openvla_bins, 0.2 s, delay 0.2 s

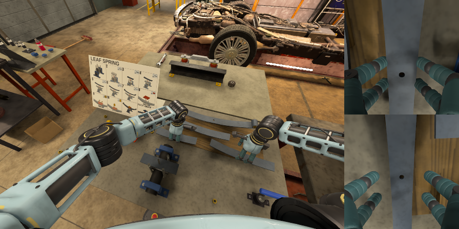R 341 182 626, 0 62 79, 43 -71 56, 62, tips 19 -39 131, 19 40 131, -19 39 131, -19 -39 131. L 24 119 721, 0 62 78, -31 75 -59, 36, tips 19 26 130, 19 -26 131, -19 -26 131, -19 26 131. Base. Head -6 52. Camera 664, 0 -62 -79

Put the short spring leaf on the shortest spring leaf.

128 128 128 128 128 128 143 128 128 128 128 128 128 128 128 128 128 128 128 127 115 109 142 135 125 48 128 128 128 128 128 128 128 128 128 128 128 128 128 128 128 128 128
